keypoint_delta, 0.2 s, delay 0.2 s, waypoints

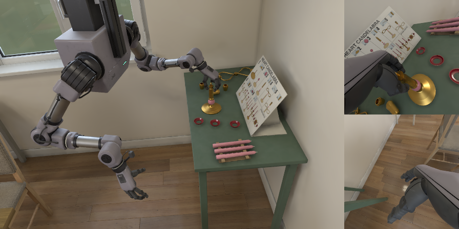R -226 963 737, 50 75 43, 2 48 -87, 96, tips 15 -12 123, 26 105 124, 5 106 125, -16 106 122, -40 102 103. L 143 883 1330, -1 100 0, -92 -1 39, 32, tips 15 -23 125, 23 -70 126, 5 -70 125, -11 -41 63, -27 -38 57. Base. Camera 1033, -6 62 78, 99 10 0

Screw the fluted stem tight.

R500500499t500500500i500500500r500500500 L499500498493501479510500527t500500500i500500500m500500500r500500502l500501503 B500500500
